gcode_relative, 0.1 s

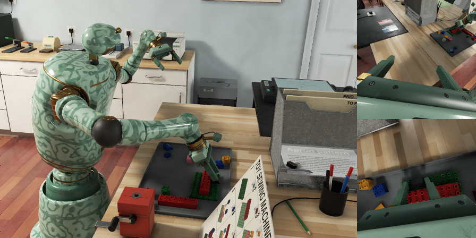R 677 -278 41, 52 -2 -85, -5 -100 0, 42. L 415 378 263, 67 -48 -56, -64 -76 -11, 110. Base. Camera 677 -1387 720, -11 91 -39, 99 13 2

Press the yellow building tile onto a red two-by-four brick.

T1 G91 G1 X-1.6 Y2.9 Z6.9 A0.1 B-0.1 C0.5 S46.4
